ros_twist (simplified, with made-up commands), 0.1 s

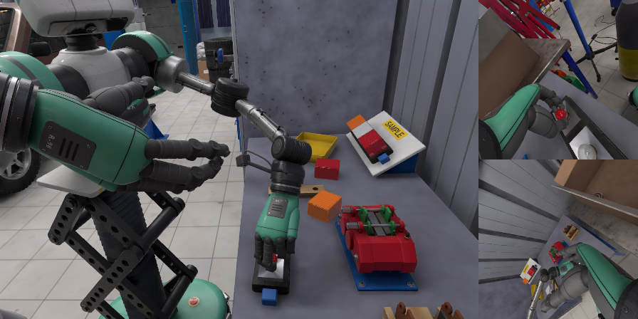R 459 -314 408, 15 98 -14, 78 -20 -60, 96, tips 15 -12 123, 21 106 124, 4 106 125, -13 107 122, -28 104 102. L 508 -145 53, 1 1 -100, 8 100 1, 16, tips 18 -29 124, 24 -60 125, 6 -61 124, -10 -43 56, -22 -42 51. Base. Camera 634 -587 513, -33 83 -45, 94 34 -8

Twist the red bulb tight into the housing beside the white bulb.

right_twist: {linear: {x: 0.000, y: 0.000, z: 0.000}, angular: {x: 0.00, y: 0.00, z: 0.00}}
right_gripper: {position: 0.096}
right_thumb: {thumb_x: 0.000, thumb_y: 0.000, thumb_z: 0.000}
right_index: {index_x: 0.000, index_y: 0.000, index_z: 0.000}
right_middle: {middle_x: 0.000, middle_y: 0.000, middle_z: 0.000}
right_ring: {ring_x: 0.000, ring_y: 0.000, ring_z: 0.000}
right_little: {little_x: 0.000, little_y: 0.000, little_z: 0.000}
left_twist: {linear: {x: 0.001, y: -0.002, z: 0.040}, angular: {x: -0.06, y: 0.03, z: 0.43}}
left_gripper: {position: 0.003}
left_thumb: {thumb_x: 0.019, thumb_y: 0.121, thumb_z: 0.040}
left_index: {index_x: 0.020, index_y: -0.080, index_z: 0.030}
left_middle: {middle_x: -0.004, middle_y: -0.041, middle_z: 0.021}
left_ring: {ring_x: 0.000, ring_y: 0.000, ring_z: 0.000}
left_little: {little_x: 0.000, little_y: 0.000, little_z: 0.000}
cmd_vel: {linear: {x: 0.000, y: 0.000}, angular: {z: 0.00}}
